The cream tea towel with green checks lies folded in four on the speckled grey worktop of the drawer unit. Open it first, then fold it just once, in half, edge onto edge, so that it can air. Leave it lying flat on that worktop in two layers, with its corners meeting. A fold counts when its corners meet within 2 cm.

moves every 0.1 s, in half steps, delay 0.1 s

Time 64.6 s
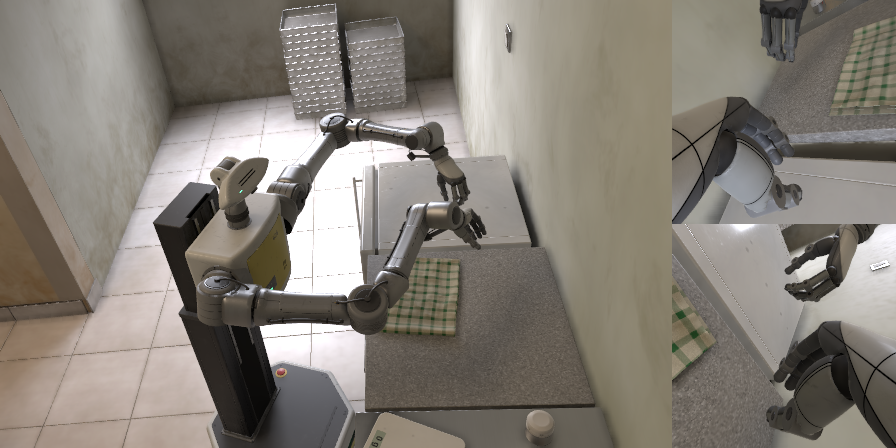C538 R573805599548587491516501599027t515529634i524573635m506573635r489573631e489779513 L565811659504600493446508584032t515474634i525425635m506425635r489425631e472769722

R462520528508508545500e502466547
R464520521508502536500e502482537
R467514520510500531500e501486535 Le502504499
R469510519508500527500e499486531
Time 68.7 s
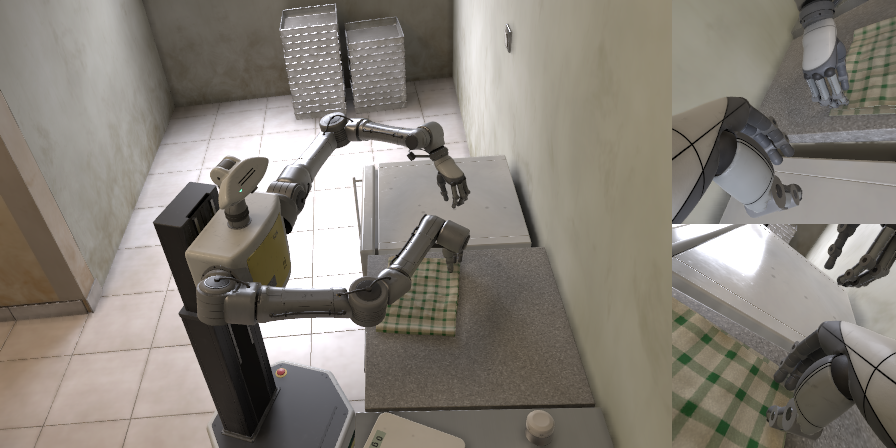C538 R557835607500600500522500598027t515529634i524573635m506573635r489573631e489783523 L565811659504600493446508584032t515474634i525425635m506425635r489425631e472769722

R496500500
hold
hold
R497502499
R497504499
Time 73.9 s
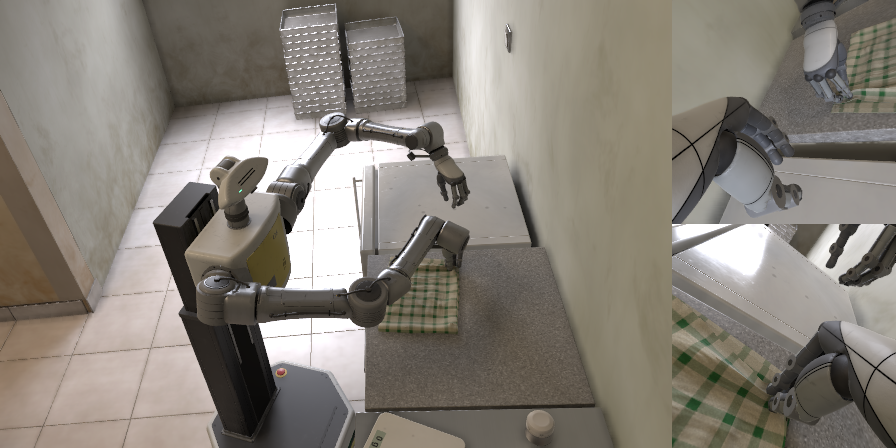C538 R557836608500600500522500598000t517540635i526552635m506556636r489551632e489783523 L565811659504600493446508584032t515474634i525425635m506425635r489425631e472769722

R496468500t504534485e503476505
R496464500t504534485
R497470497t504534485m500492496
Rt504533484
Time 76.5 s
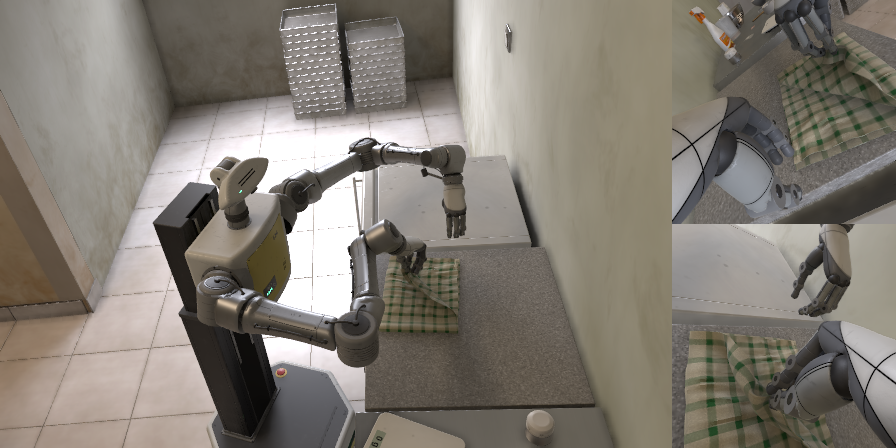C538 R521818588501600500578499562000t517543635i527553635m505553634r489551632e481774484 L560818627501600499503501600032t515474634i525425635m506425635r489425631e498788705

R460516476499520503500t504533484 L485516434500520500500
R470514483498516501500t504533484e496504491 L487514449500516500500
R479510488498510501500t504533484e497500495 L492510464499510498500
R485506492498506501500t504533484 L494506477499506498500
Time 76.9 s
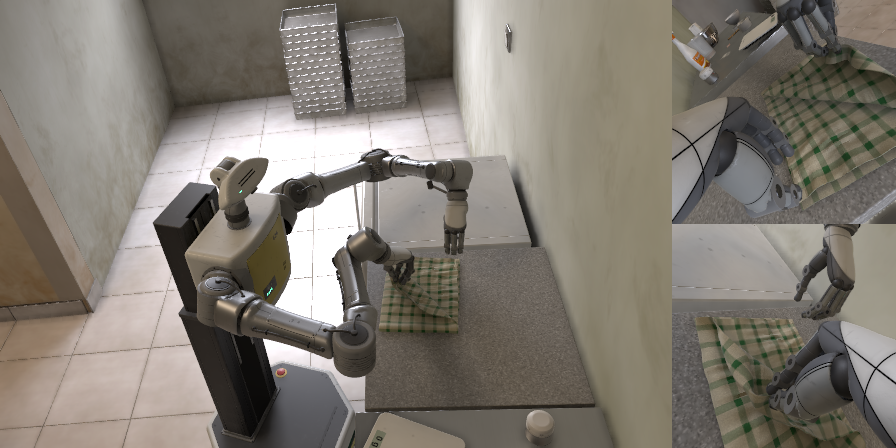C538 R513821583500600501587499549000t517543635i527553635m505553634r489551632e480777481 L558821613500600500519500598032t515474634i525425635m506425635r489425631e506794695

Rt504533484 L495500489
Rt504533484
Rt504533484
Rt504533484
Rt504533484
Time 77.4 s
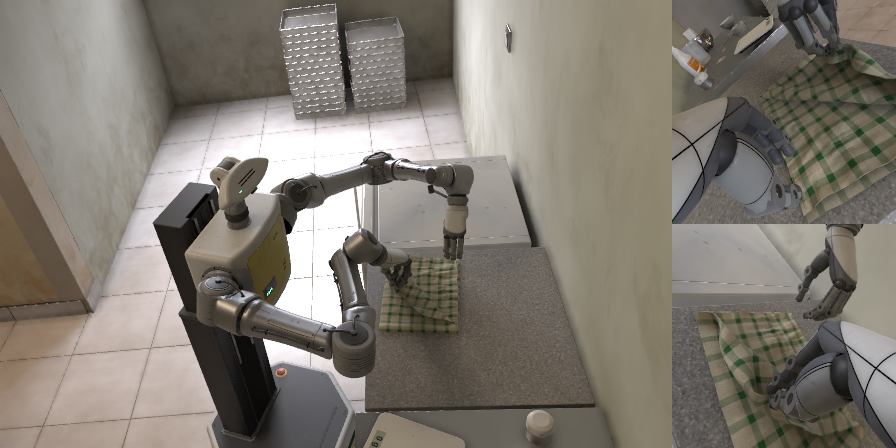C538 R511822582500600500589500546000t517543635i527553635m505553634r489551632e479777481 L558823610501600500522500598032t515474634i525425635m506425635r489425631e507795693

Rt504533484
Rt504533484 L497498499
R497500499t504533484
Rt504533484
Rt504533484
Rt504533484
Rt504533484
Rt504533484 L499510498498500501500
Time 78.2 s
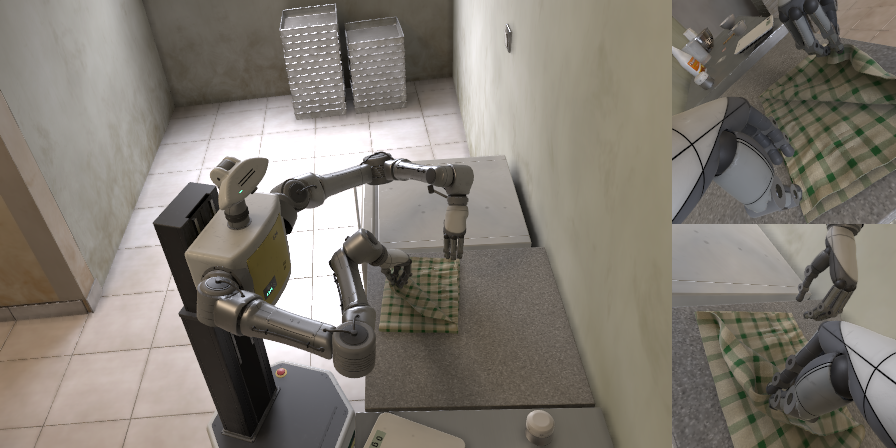C538 R512823582500600500589500546000t517543635i527553635m505553634r489551632e479777481 L558823610501600500522500598032t515474634i525425635m506425635r489425631e507795693

Rt504533484 L499530498
Rt504533484 L501544497
Rt504533484 L501548497
Rt504533484 L499540498500498500500
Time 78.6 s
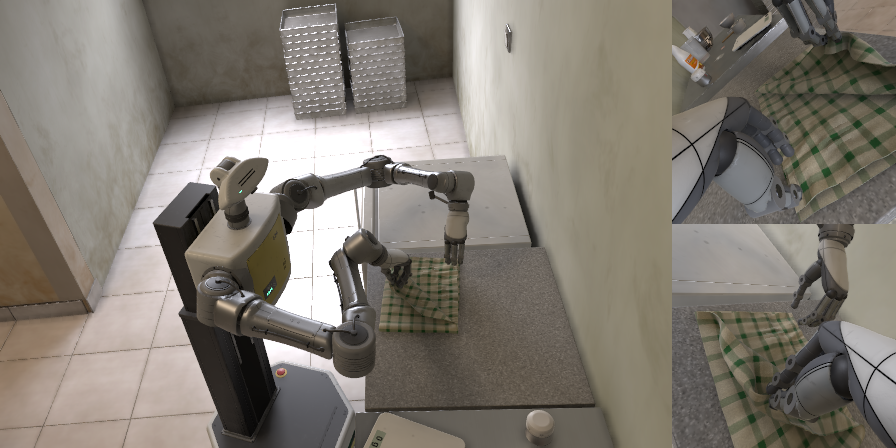C538 R512823582500600500589500546000t517543635i527553635m505553634r489551632e479777481 L558830610500600499522501598032t515474634i525425635m506425635r489425631e506798693

Rt504533484 L497528499
Rt504533484 L496520500
Rt504533484 L497514499
Rt504533484 L497508499
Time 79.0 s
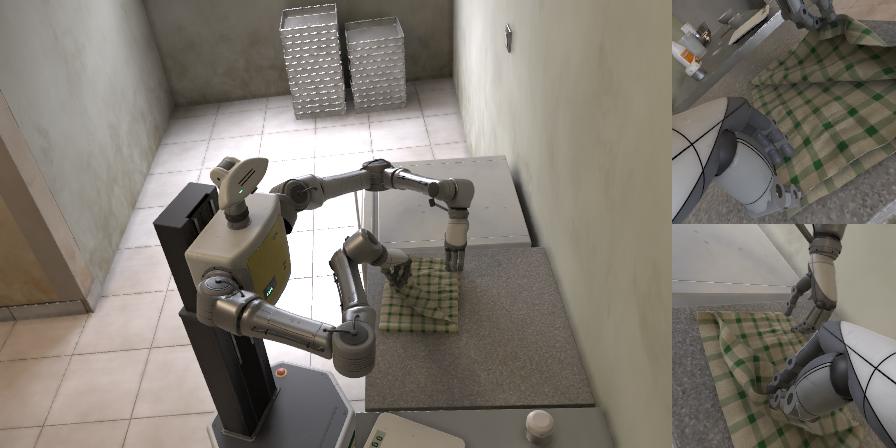C538 R511823582500600500589500546000t517543635i527553635m505553634r489551632e479777481 L558836610500600499521501598032t515473634i525425635m506425635r489425631e505801693

Rt504533484 L497504499
Rt504533484
Rt504533484
Rt504533484
Rt504533484 Lt500499500
Rt504533484 L497506499i499501500
Rt504533484
Rt504533484
Rt504533484 Lt500499501
Rt504533484
Rt504533484
Rt504533484 Lt501496500i501504500m500503500r500504500
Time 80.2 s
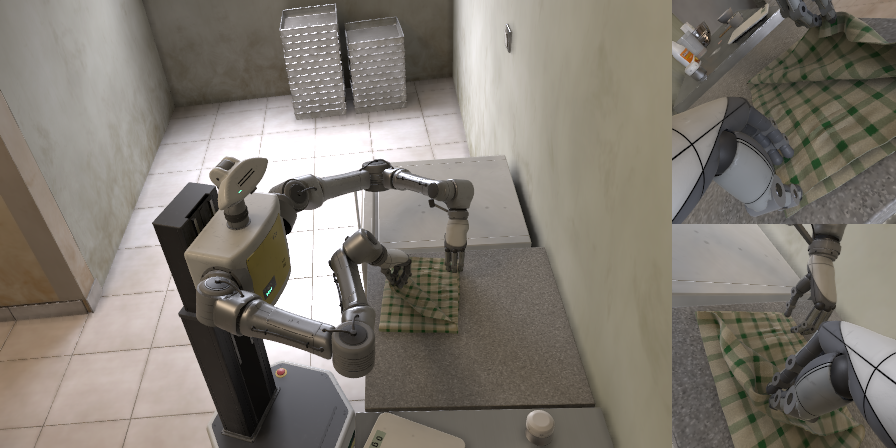C538 R511823582500600500589500546000t517543635i527553635m505553634r489551632e479777481 L558836610501600499521501598031t515473635i524426635m506425635r489425631e505802693

Rt504533484 Lt501493500i501505500m500505500r500505500
Rt504533484 Li500505500r500505500
Rt504533484 Lt501493499i500505500m500505500r500505500
Rt504533484 Lt501493499i500505500m500505500r500505500
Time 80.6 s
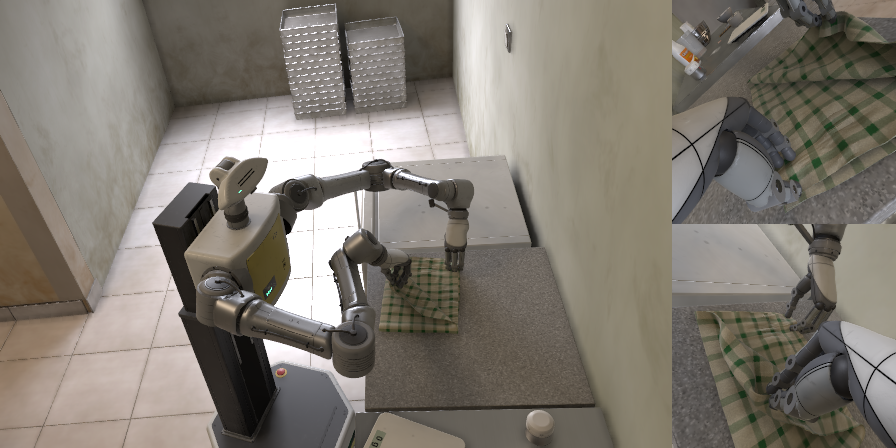C538 R511823582500600500589500546000t517543635i527553635m505553634r489551632e479777481 L558836610501600499521501598023t515469635i525431636m506430635r489430631e505802693

Rt504533484 Lt500498499i500506500m500505500r500505500
Rt504533484 Li500506500m500505500r500505500
Rt504533484 Li500506500m500505500r500505500
Rt504533484 Lt500499500i500507500m500505500r500505500
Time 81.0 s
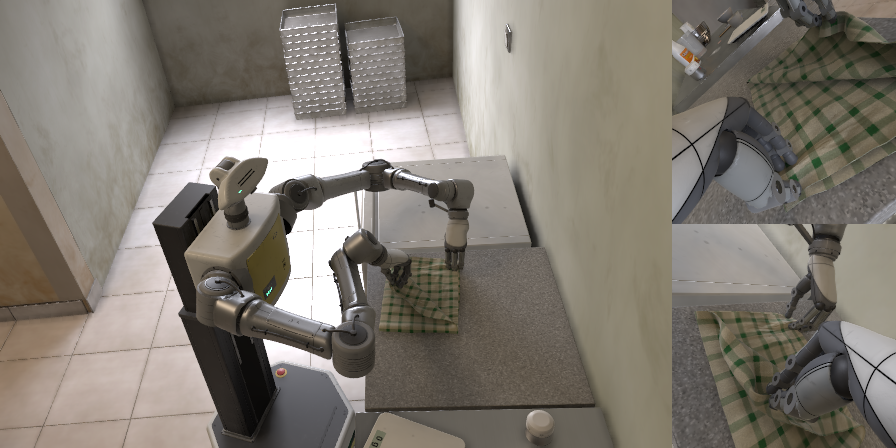C538 R511823582500600500589500546000t517543635i527553635m505553634r489551632e479777481 L558836609501600499521501598018t515469634i525437636m506435636r489437631e505802693

Rt504533484 Li500507499m500506500r500505500
Rt504533484 Li499509499m500506500r500505500
Rt504533484 Li499504499m500506500r500505500
Rt504533484 Lm500506499r500506500
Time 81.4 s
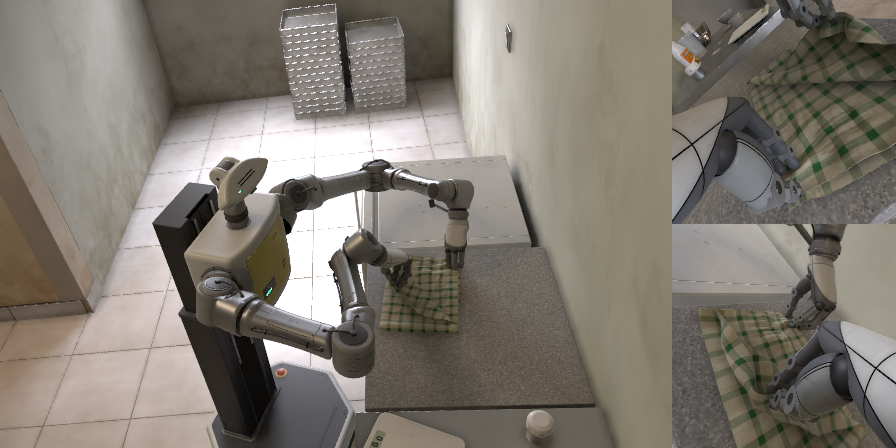C538 R511823582500600500589500546000t517543635i527553635m505553634r489551632e479777481 L558836609501600499521501598012t515470635i525444636m507441636r489443632e505802693

Rt504533484 Lm500506499
Rt504533484 Lm500506500
Rt504533484 Lt501495499i500502499m500500499
Rt504533484 Lt502482496i498509497m499503498
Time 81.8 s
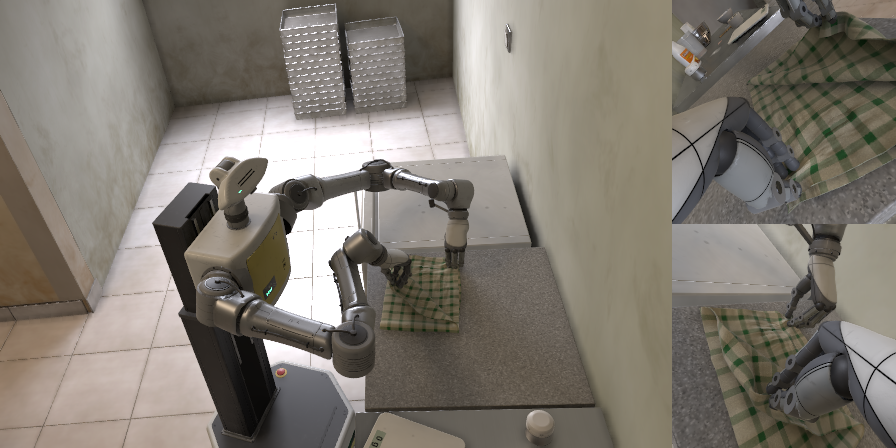C538 R511823582500600500589500546000t517543635i527553635m505553634r489551632e479777481 L558836609501600499521501598009t515470635i525444636m507446636r489448632e505802693

Rt504533484 Lt503471490i497514494m499506496
Rt504533484 Lt504467487i496516493m499509496
Rt504533484 Lt503471488i496515493
R497498499t504533484 Lt503472488
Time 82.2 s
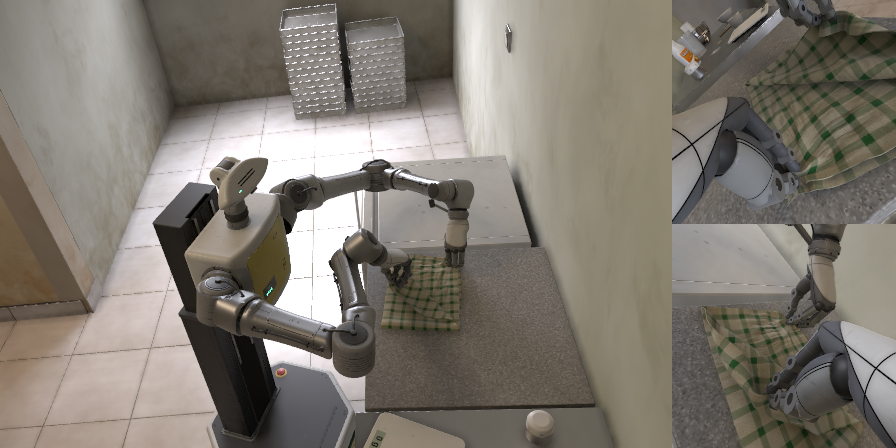C538 R511823582500600500589500546000t517543635i527553635m505553634r489551632e479777481 L558836610501600499521501598000t517462633i525449635m506448634r489449632e505802693

Rt504533484 L497504499t503471488i495515493m500508497
Rt504533484 Lt503471488i495516493
Rt504533484 Lt503470487m500508496
Rt504533484 Lt503469487i495517492m500509496
Rt504533484 Lt504469487
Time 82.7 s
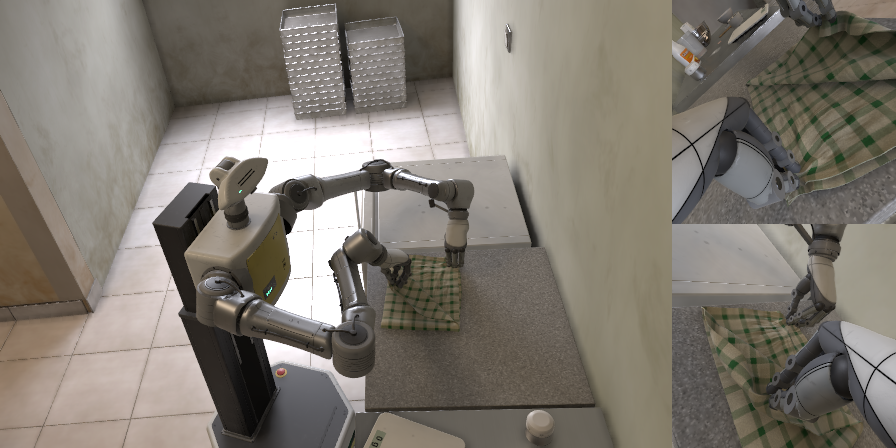C538 R511823582500600500589500546000t517543635i527553635m505553634r489551632e479777481 L558836610500600499521501598000t516462634i524449635m506449634r489449632e505802693

Rt504533484 Lt504468487
Rt504533484 Lt504468486
Rt504533484 Lt504468486
Rt504533484 Lt504468486
Rt504533484 Lt504468486
Rt504533484 Lt504468486
Rt504533484 Lt504468486
Rt504533484 Lt504468486
Rt504533484 Lt504468486
Rt504533484 Lt504468486
Rt504533484 L497502499t504468486
Rt504533484 L497496499t504468486
Rt504533484 L497488499t504468486
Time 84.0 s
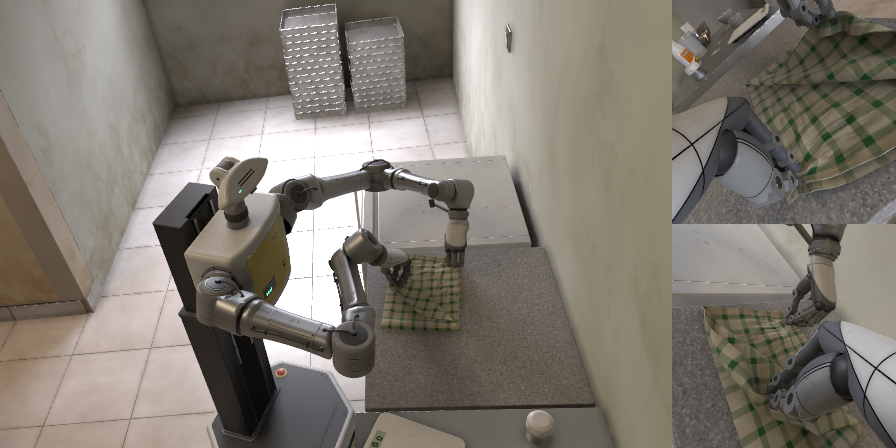C538 R511823582500600500589500546000t517543635i527553635m505553634r489551632e479777481 L558836610500600499521501598000t517462634i525449635m507449635r489449632e505802693

Rt504533484 L497478499t504468486
Rt504533484 L497468499t504468487
Rt504533484 L496464500t504468486
Rt504533484 L496472500t504468486
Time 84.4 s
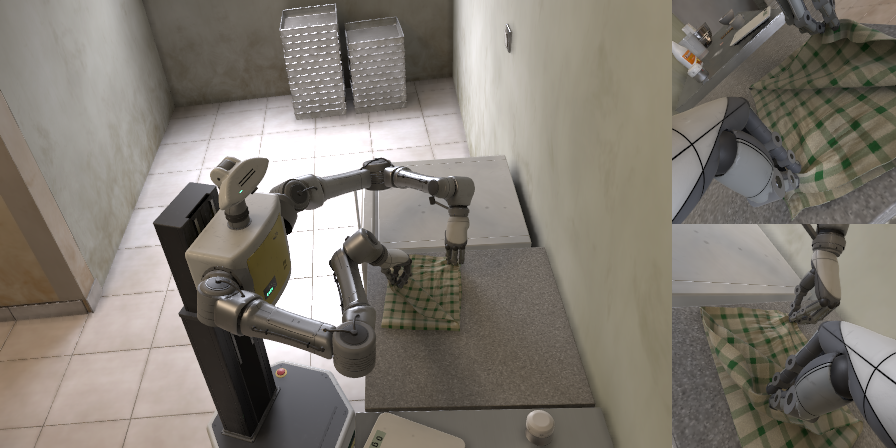C538 R512823582500600500589500546000t517543635i527553635m505553634r489551632e479777481 L559832610500600499521501598000t517461634i525449635m508449635r489449632e506800693

Rt504533484 Lt504468486
Rt504533484 Lt504468486
Rt504533484 Lt504468486
Rt504533484 Lt504468486
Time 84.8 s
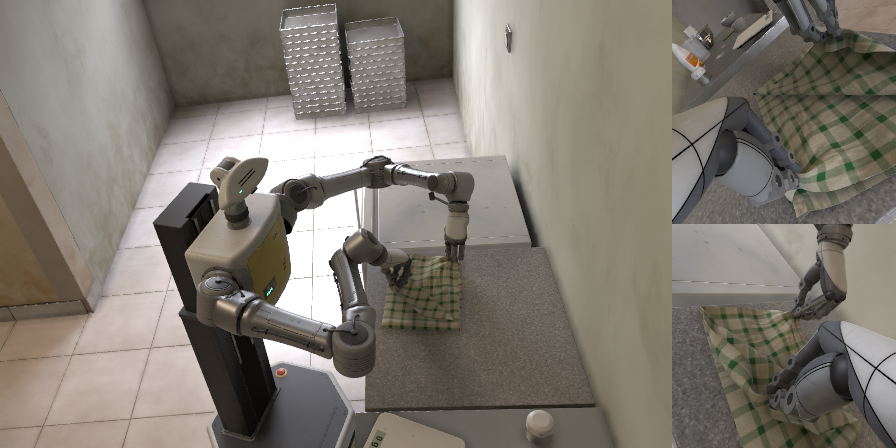C538 R512823582500600500589500546000t517543635i527553635m505553634r489551632e479777481 L558829610500600499521501598000t517461634i526449635m508449636r489449632e506798693

R497492499t504533484 L497492499t504468486e503494497
R497480499t504533484e500484500 L497478499t504468486e504478498
R497462499t504533484e500470500 L497462499t504468486e504464498
R497450497t504533484e500458500 L497450499t504468486e505460496
R497452499t504533484e500458500 L497450499t504468486e504462494
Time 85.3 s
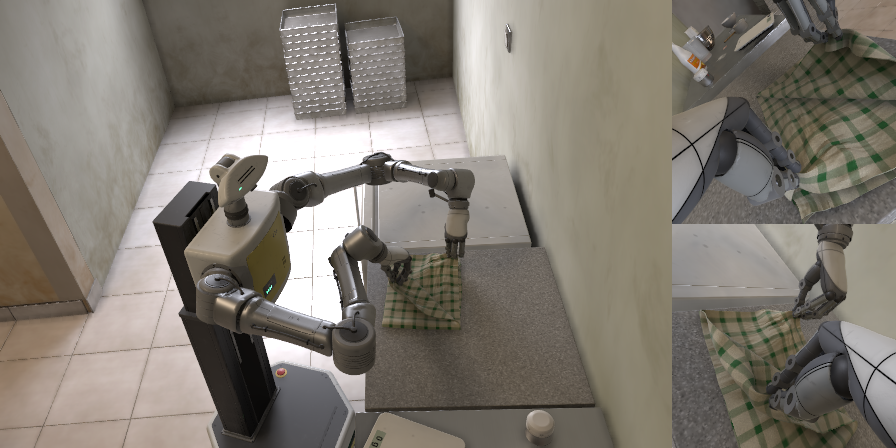C538 R512819582500600500589500546000t517543635i527553635m505553634r489551632e479773481 L558825610500600499521501598000t517461634i526449635m508449636r489449632e506794694

R497458499t504533484e500460500 L497456499t504468486e502462495
R497460499t504533484e500460500 L497460499t504468486e503460497
R497464499t504533484e500466500 L497464499t504468486e503464497
R497478499t504533484e500480500 L497478497t504468486e500476496
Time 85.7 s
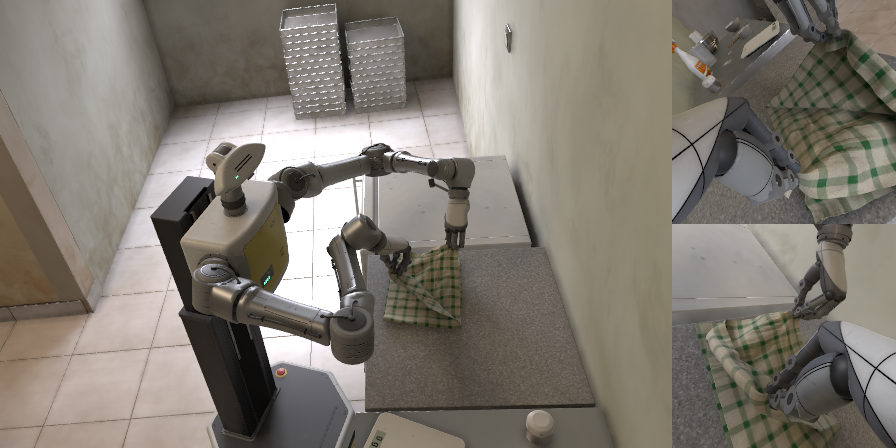C538 R512809582500600500589500546000t517543635i527553635m505553634r489551632e479764481 L558816610500600499521501598000t517461634i526449635m508449636r489449632e506785693

Rt504533484e500492500 Lt504468486
Rt504533484e500500500 L497498499t504468486e503500497
Rt504533484 Lt504468486
Rt504533484 Lt504468486
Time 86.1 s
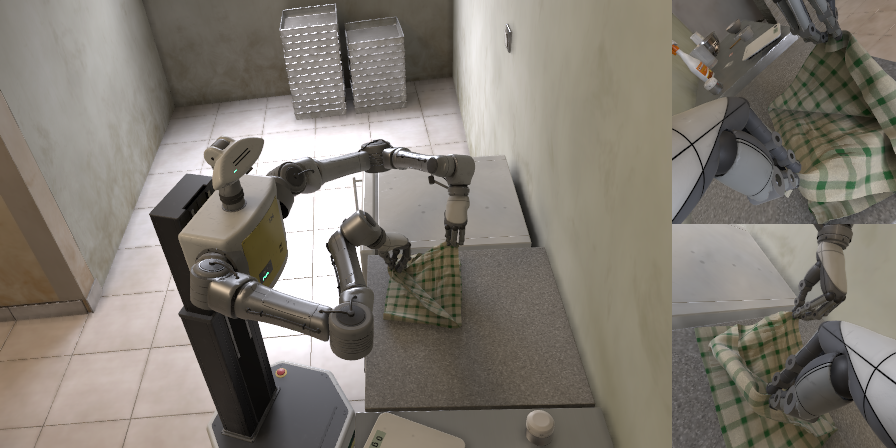C538 R512807582500600500589500546000t517543635i527553635m505553634r489551632e479761481 L558813610500600499521501598000t517461634i526449635m508448636r489449632e506782693

Rt504533484 Lt504468486
Rt504533484 Lt504468486
Rt504533484 Lt504468486
R498494496500502500500t504533484 L497494499t504468486
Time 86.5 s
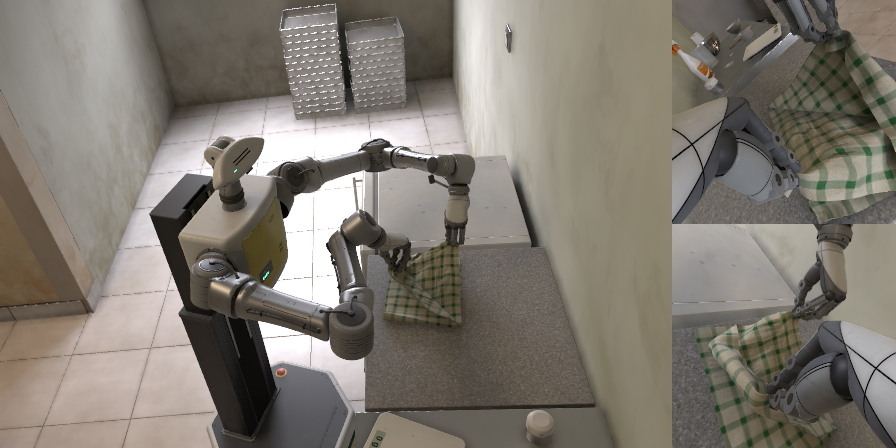C538 R512806582500600500589500546000t517543635i527553635m505553634r489551632e479761481 L558813610500600499521501598000t517460634i526449635m508448636r489449632e506782693

R498488492t504533484 L495486498497500499500t504468486
R502476486499504498500t504533484 L493474499t504468486
R507464477498506496500t504533484 L490460498497498499500t504468486
R510450469497508495500t504533484 L488444499496494500500t504468486
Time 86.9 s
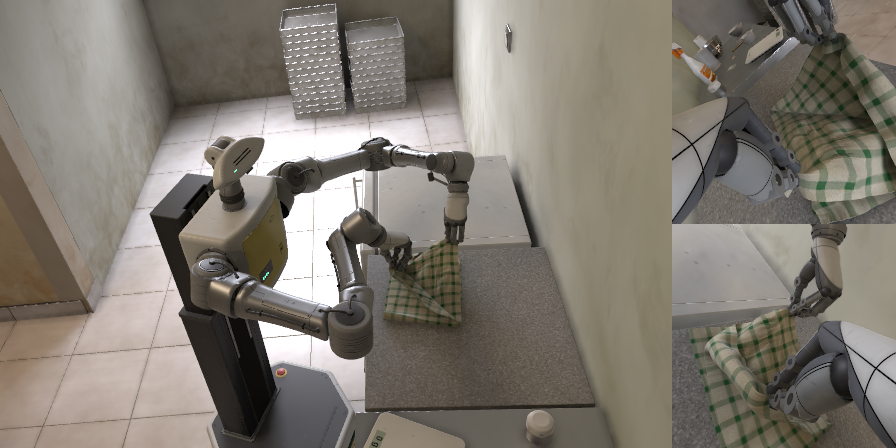C538 R513803580501600499590500544000t517543635i527553635m505553634r489551632e479759480 L558810610501600497521503598000t517460634i526449635m508448636r489449632e506781694

R514434458499508494500t504533484 L486430498493492499500t504468486
R517422452498508492500t504533484 L484420499491490500500t504468486
R519416447500510491500t504533484 L484412499490488502500t504468486
R520412444502512490500t504533484e471446461 L481406498488486503500t504468486
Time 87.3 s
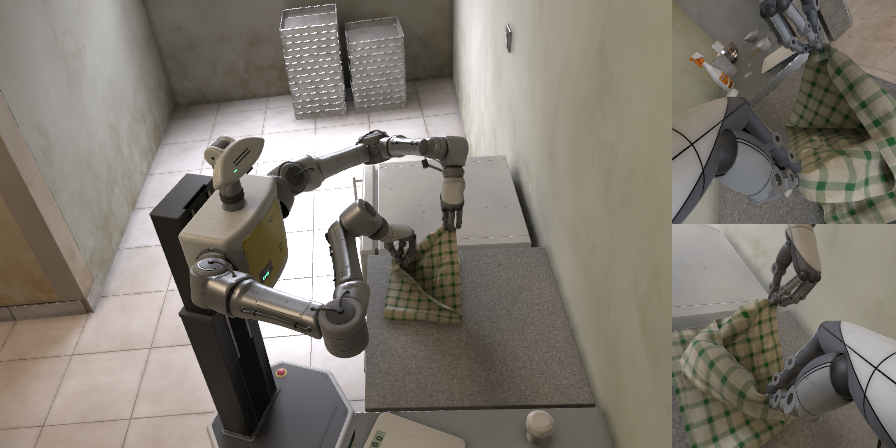C538 R517789571506600498592495539000t517543635i527553635m505553634r489551632e476751474 L555795609501600492514508599000t517460634i526448635m508448636r489449632e505775697

R521412442501512488500t504533484 L481404498487484501500t504469486
R520410442502512486500t504533484 L482406499487484501500t504468486
R520412442502512486500t504533484 L482406499488482503500t504468486
R518410443504510485500t504533484 L481406498488482503500t504468486
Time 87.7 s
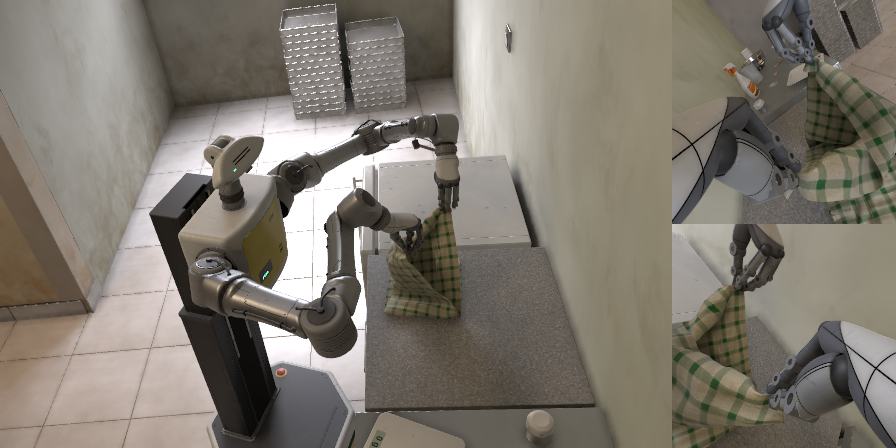C538 R522770559514599500594486531000t517543635i527553635m505553634r489551632e469740466 L552775609501599483502517599000t517460634i526448635m508448636r489449632e503767700

R513412443504510485500t504533484 L477406498489482501500t504468486
R506412442504508485500t504533484 L471406498489482501500t504468486
R498410444504506485500t504533484 L467404500488482499500t504469486
R492410444505506482500t504533484e450468464 L462406500488482499500t504469486
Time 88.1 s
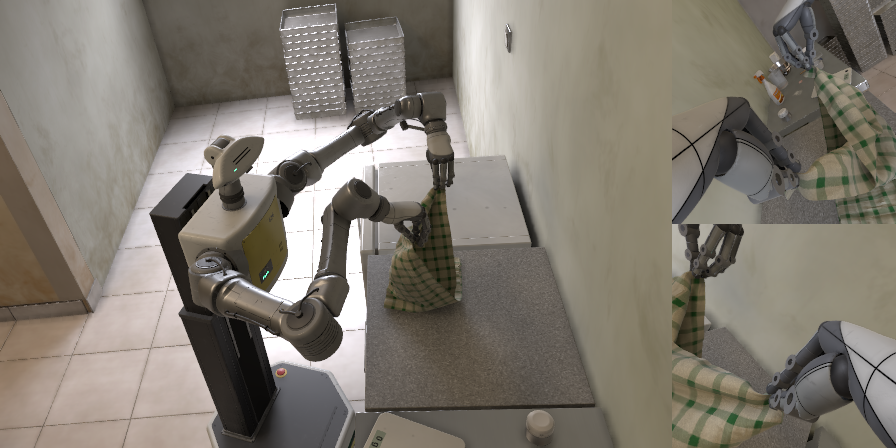C538 R525752547525597502594476524000t517543635i527553635m505552634r489551632e461733459 L548755608503597476489525596000t517460634i526448635m508449636r489449632e501759703

R485412445505504482500t504533484 L458406500488484497500t504469486
R478412444504502485500t504533484 L454406501489484496500t504468486e478452515
R476412443504500485500t504533484 L452406500489484494500t504469486e473450517
R476412443503500483500t504533484 L452406500488484492500t504469486
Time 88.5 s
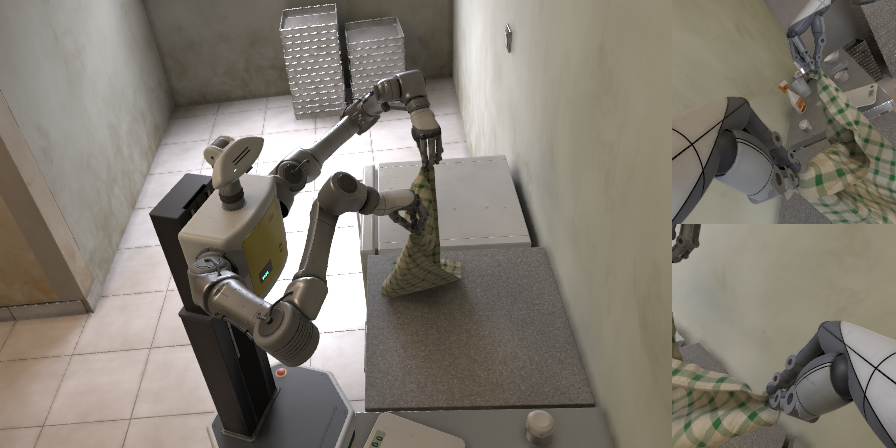C538 R523733535536593504591464521000t517543635i527553635m505552634r489551632e449726451 L539735608509595469478532592000t517460634i526449635m508449636r489449632e496749707

R477414445505500482500t504533484 L452408500486484493500t504469486
R475414446504500480500t504533484 L452408500485482492500t504469486
R475414446504500480500t504533484 L450408501485482492500t504469486
R466418450504498480500t504533484 L445412501485482492500t504469486
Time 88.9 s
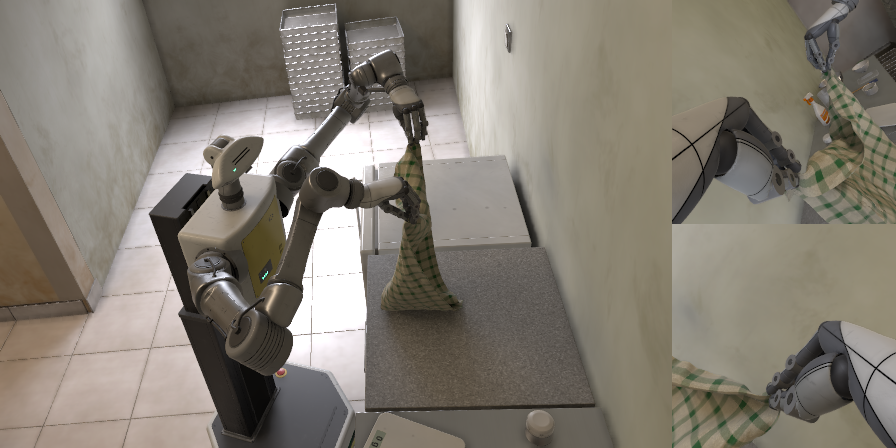C538 R519714524549587507585451520000t517543635i527553635m505552634r489551632e437723444 L530715608520590461469543585000t517460634i526449635m508449635r489449632e489739711

R458426458503496483500t504533484 L439420502487484491500t504469486
R446434465502494486500t504533484 L428430502490486492500t504469486
R434440476502492490500t504533484 L420438504491488495500t504469486
R421448486502490495500t504533484 L414448505492492497500t504469486
